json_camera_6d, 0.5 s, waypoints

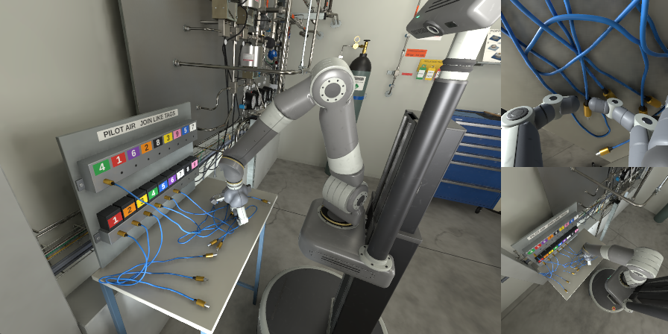R -54 211 945, 3 82 57, -43 -50 75, 12, tips 0 -19 158, 30 125 157, 0 16 160, -30 119 162. Camera 1353, 6 -89 -45
{"arm": {"position": [-0.054, 0.211, 0.945], "rotation": [-0.902, 0.267, -0.339, -0.431, -0.504, 0.748], "gripper": 0.012, "thumb": [0.000, -0.019, 0.158], "index": [0.030, 0.125, 0.157], "middle": [0.000, 0.016, 0.160], "ring": [-0.030, 0.119, 0.162]}}

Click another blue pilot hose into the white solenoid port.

{"arm": {"position": [-0.050, 0.217, 0.939], "rotation": [-0.902, 0.267, -0.339, -0.431, -0.504, 0.749], "gripper": 0.013, "thumb": [0.000, -0.019, 0.158], "index": [0.030, 0.125, 0.157], "middle": [0.000, 0.017, 0.160], "ring": [-0.030, 0.122, 0.159]}}
